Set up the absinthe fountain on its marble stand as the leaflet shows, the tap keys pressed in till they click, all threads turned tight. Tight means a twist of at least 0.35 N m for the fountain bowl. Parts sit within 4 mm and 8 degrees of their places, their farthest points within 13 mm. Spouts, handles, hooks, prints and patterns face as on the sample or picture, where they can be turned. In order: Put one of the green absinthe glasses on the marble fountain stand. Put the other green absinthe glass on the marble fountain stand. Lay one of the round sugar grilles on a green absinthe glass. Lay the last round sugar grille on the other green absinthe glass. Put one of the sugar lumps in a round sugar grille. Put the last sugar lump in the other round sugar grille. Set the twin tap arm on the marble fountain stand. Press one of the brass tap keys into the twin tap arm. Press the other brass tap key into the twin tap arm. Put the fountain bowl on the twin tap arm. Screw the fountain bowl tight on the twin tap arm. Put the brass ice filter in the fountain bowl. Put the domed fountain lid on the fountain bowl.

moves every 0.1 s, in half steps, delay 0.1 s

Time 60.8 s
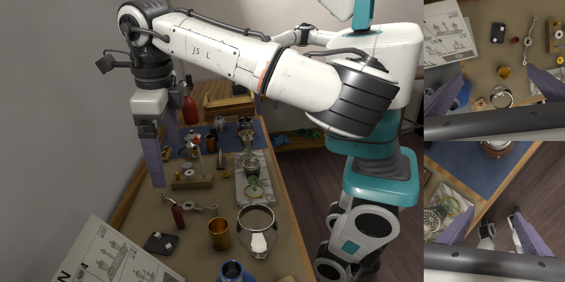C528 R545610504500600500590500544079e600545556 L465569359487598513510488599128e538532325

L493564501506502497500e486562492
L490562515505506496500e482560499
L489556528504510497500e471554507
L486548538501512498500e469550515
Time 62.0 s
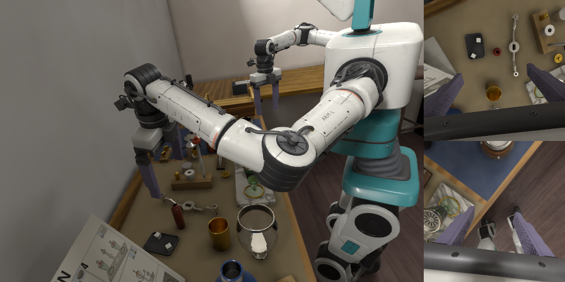C528 R545610504500600500590500544079e600545556 L456593385491598517535487593128e520558335

L485486544493514508500e476496528
L486486538493512508500e478490524
L489486533493510508500e484492521
L492486527496508507500e487494516
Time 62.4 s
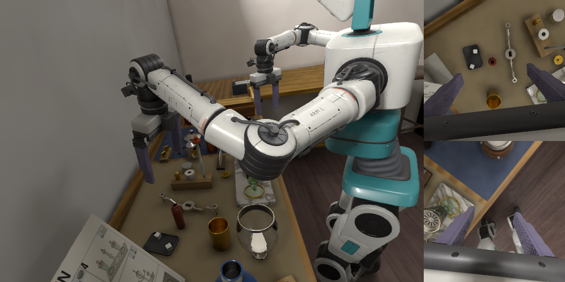C528 R545610504500600500590500544079e600545556 L452590394486598513545495589128e514557342

L494488524497506505500e489494512
L493490517497504505500e491494509
L497492510498502504500e495496509
L499496506499502502500e500498504
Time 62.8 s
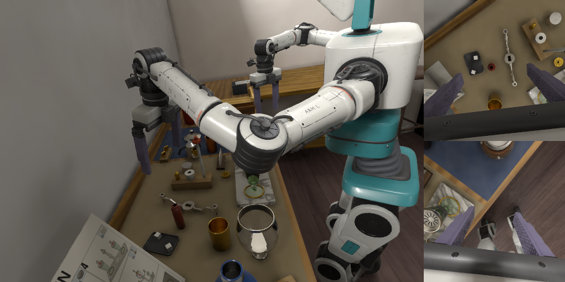C528 R545610504500600500590500544079e600545556 L451587399482598511548499588128e512555345

L499500502e502496501
hold
hold
hold
R494508533 L487538491497500496460
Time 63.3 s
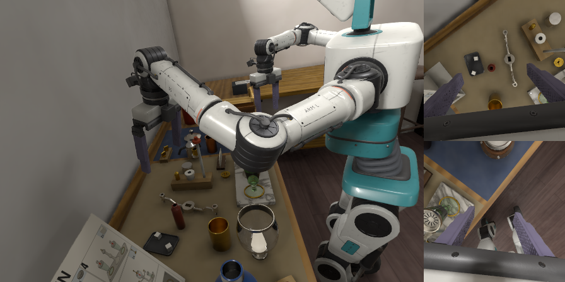C528 R545610504500600500590500544079e600545556 L451587399482598510549500587128e511555345

R486516568 L474576481495500493460
R481520585 L467594477494500490460
R479522589 L465596477494500490500
R481520585 L466598475495500493460
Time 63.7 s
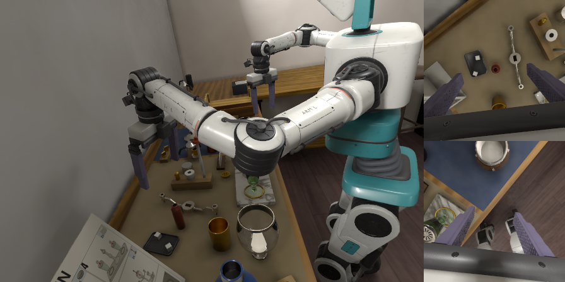C528 R543613516500600499590500544079e605547559 L446601396487599507549500587120e511558346

R484516576 L466598475495500493460
R491510545 L466598475493500492460
L466598475493500492467
L468592476495500493500
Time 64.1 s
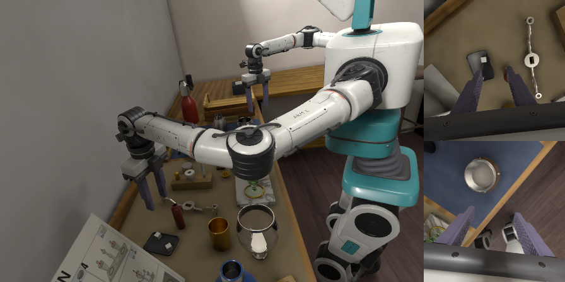C528 R540616531500600499590500544079e609550561 L439623390495600503549500587040e508564352

L470582479495500493500
L482548488
hold
hold
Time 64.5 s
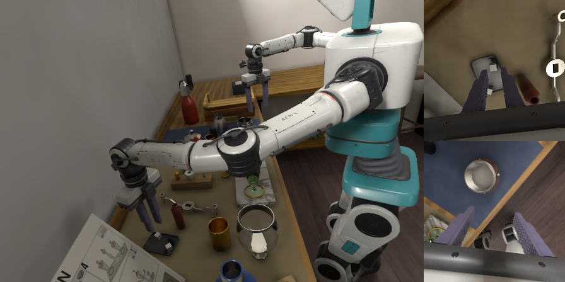C528 R539617531500600500590500544079e609550561 L433640386501600500549500587026e504569363

L500498500
hold
hold
L497526501500492500500e499502506
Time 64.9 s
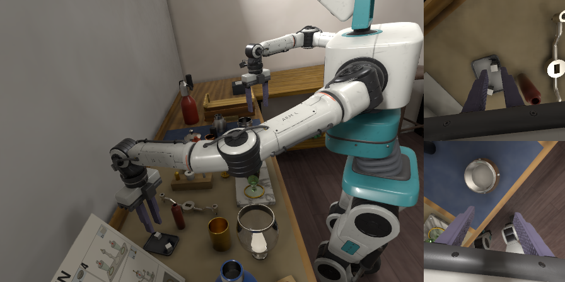C528 R539616531500600500590500544079e609550561 L433640386500600500549500587026e504569362

L497550501500484500500
L497548501
L500534500
R500500500 L500516500
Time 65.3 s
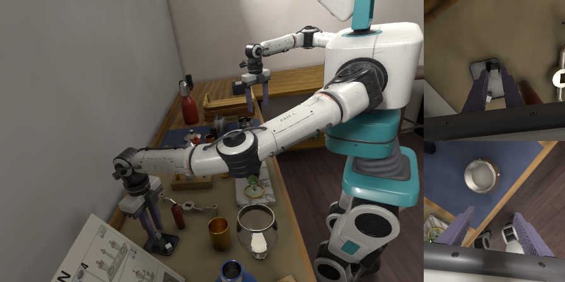C528 R539616531500600500590500544079e609550561 L432648386500600500543500590026e504571364

hold
hold
L500500500500500500497
L500500500500500500496
hold
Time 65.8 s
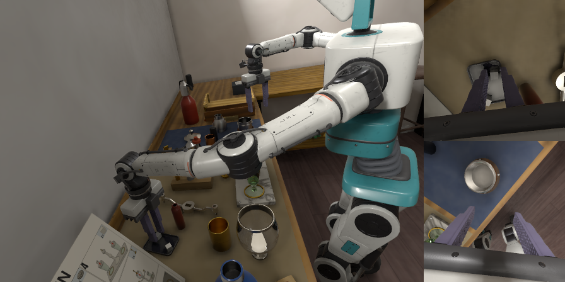C528 R539616531500600500590500544079e609550561 L432650386500600500543500590026e504572365

L500500500500500500497
hold
L500500500500500500497
hold
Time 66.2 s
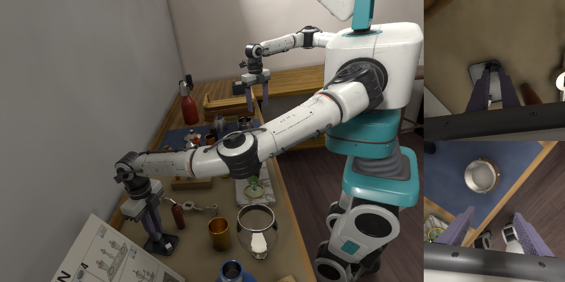C528 R539616531500600500590500544079e609550561 L432650386500600500543500590019e504572365

L500500500500500500497
hold
hold
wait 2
L500464500500506500500
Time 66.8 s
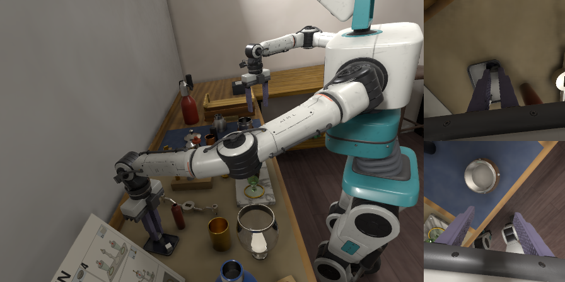C528 R539616531500600500590500544079e609550561 L432650386500600500543500590016e504572365

L500428500500512500500
L502406501500516500500
L506400506500520500500
L519404519500522500500
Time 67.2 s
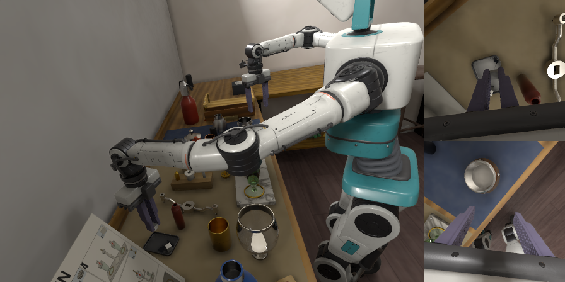C528 R539616531500600500590500544079e609550561 L432636386500600500550500587016e504567362

L535414537501526498500
L550438554499528497500e507480483
L563464568500526500500e505488482
L571482575501524498500
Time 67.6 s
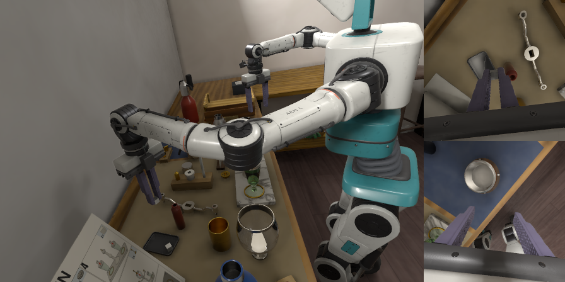C528 R539616531500600500590500544079e609550561 L440618394500600500566501575016e505561358

L575492577501524498500
L574496578501524498500
L574494578501524498500
L574494578501524498500
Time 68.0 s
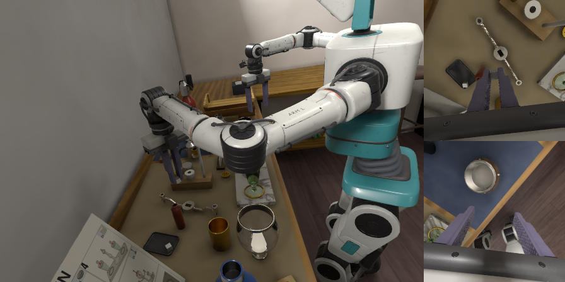C528 R539616531500600500590500544079e609550561 L456615410499600500579501562016e506562356

L575494577499524497500
L574494578499524497500e486498534
L572494577501524498500
L573492576501524498500
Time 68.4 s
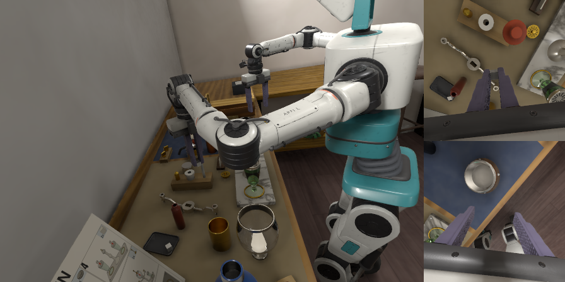C528 R539616531500600500590500544079e609550561 L472613428499600499589501546016e503563362

L573492576501524498500
L572494577501524498500e486492556
L572494577501524498500e487480559
L572492577501524498500e489484562
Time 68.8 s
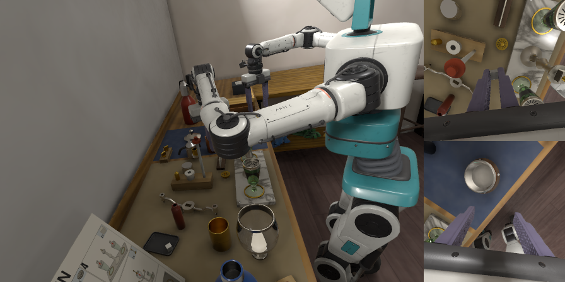C528 R539616531500600500590500544079e609550561 L488612445500600499596501528016e500562373

L573492576501524498500e492476566
L573492576501526498500e495474572
L573492576500524500500
L571492575500522500500
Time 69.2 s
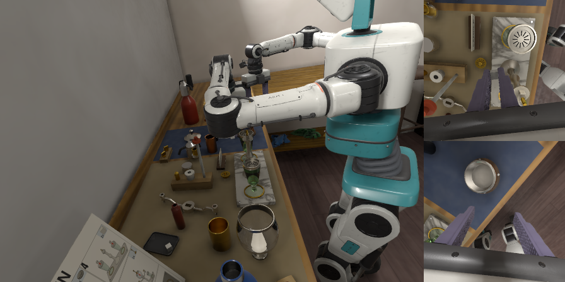C528 R539617531500600500590500544079e609550561 L504610462500600499600500509016e498557389

L563494568503522499500
L539498541503514499500
hold
hold
